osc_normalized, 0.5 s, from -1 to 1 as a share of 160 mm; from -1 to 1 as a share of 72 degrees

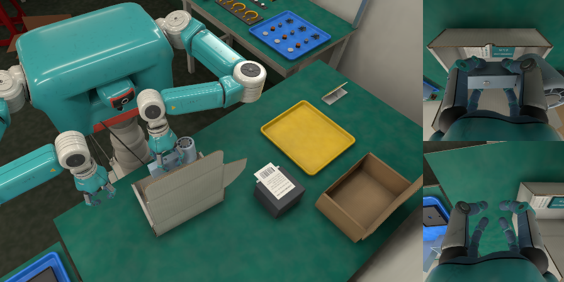R 372 -166 141, 6 1 -100, 70 71 4, 31, tips 0 -22 123, 22 0 123, 0 22 123, -22 0 123. L 378 50 143, 27 0 -96, -67 71 -19, 39, tips 0 27 122, 26 0 123, 0 -26 122, -24 0 122. Base. Camera 869 -97 941, -50 30 -81, 52 86 0

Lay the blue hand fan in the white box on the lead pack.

[0.000, 0.000, 0.000, 0.000, 0.000, 0.000, 0.50, 0.000, 0.000, 0.000, 0.000, 0.000, 0.000, 0.000, 0.000, 0.000, 0.000, 0.000, 0.000, 0.012, -0.093, -0.013, 0.000, -0.004, -0.001, 0.61, 0.000, 0.000, 0.000, 0.000, -0.006, 0.000, 0.000, 0.000, 0.000, 0.000, -0.006, 0.000, 0.000, 0.000, 0.000]
